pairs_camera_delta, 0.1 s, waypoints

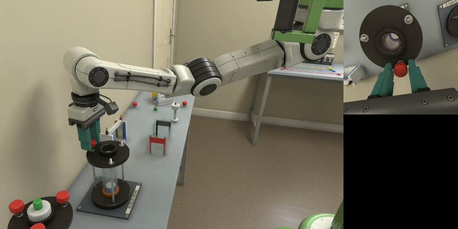R -229 77 730, -5 89 46, -33 42 -84, 32. Base. Camera 619, 5 -88 -46

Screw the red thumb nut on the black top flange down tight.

position x=+0 y=+0 z=+0 rotation rx=+2.2 ry=-37.0 rz=-19.4 | base forward=+0 left=+0 turn_left=+0.0
